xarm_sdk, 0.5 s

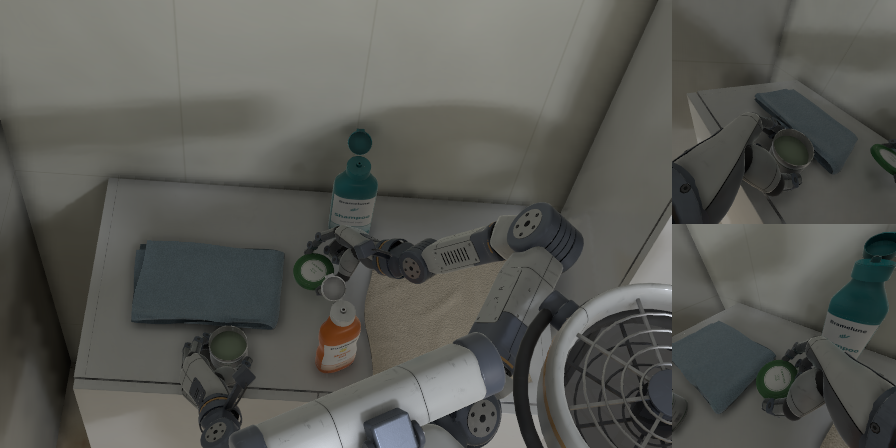R 451 -324 52, 28 56 -78, 89 -45 -1, 42, tips 21 8 125, 19 87 126, 6 45 63, -10 43 56, -22 42 51. L 446 -115 22, 25 -78 -58, -95 -30 0, 55, tips 17 -13 125, 23 -82 125, 6 -82 125, -10 -43 56, -22 -41 51. Camera -162 386 1625, 35 -42 -83, -69 -72 8
right.set_servo_cartesian([451.3, -323.7, 52.1, -179.2, -38.5, 62.5])
right.set_gripper_position(375)
right.move_thumb(21.4, 8.4, 124.9)
right.move_index(19.2, 87.0, 125.6)
right.move_middle(6.4, 44.6, 62.9)
right.move_ring(-9.9, 43.2, 56.3)
right.move_little(-21.8, 42.0, 51.1)
left.set_servo_cartesian([445.6, -114.9, 21.9, -179.9, -54.7, -72.6])
left.set_gripper_position(483)
left.move_thumb(16.8, -12.6, 124.7)
left.move_index(23.5, -82.2, 125.3)
left.move_middle(6.4, -82.2, 125.0)
left.move_ring(-10.0, -43.4, 56.2)
left.move_little(-21.7, -41.5, 51.0)

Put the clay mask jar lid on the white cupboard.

right.set_servo_cartesian([445.1, -337.8, 11.8, -180.3, -38.1, 59.5])
right.set_gripper_position(240)
right.move_thumb(21.4, 50.4, 114.9)
right.move_index(20.0, 41.1, 113.3)
right.move_middle(6.4, 44.6, 62.8)
right.move_ring(-10.0, 43.4, 56.1)
right.move_little(-21.5, 42.0, 51.2)
left.set_servo_cartesian([445.4, -114.3, 22.0, -179.9, -54.7, -72.6])
left.set_gripper_position(349)
left.move_thumb(18.8, -55.6, 111.7)
left.move_index(21.5, -60.3, 122.0)
left.move_middle(5.3, -60.8, 119.4)
left.move_ring(-10.4, -42.8, 56.0)
left.move_little(-21.1, -41.0, 51.6)
